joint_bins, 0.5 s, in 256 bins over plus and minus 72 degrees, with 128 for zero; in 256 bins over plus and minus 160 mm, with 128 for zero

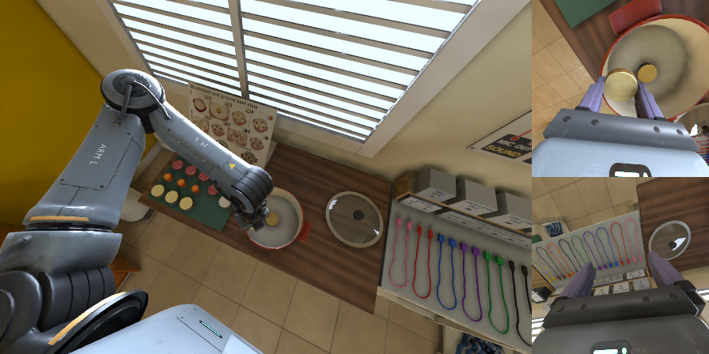R joints -10 135 5 103 -70 41 116, 413 -490 1196, 0 0 -100, 0 100 0, 94. L joints 95 30 -113 131 -72 -10 68, 310 129 919, -1 1 -100, 87 -50 -1, 54. Torso joints 763. Base. Head 29 64. Camera 215 30 1556, 39 21 -90, 48 -88 0

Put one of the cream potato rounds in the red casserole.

128 128 128 128 128 128 128 255 124 101 133 107 128 133 119 130 129 128 128 128 128 128
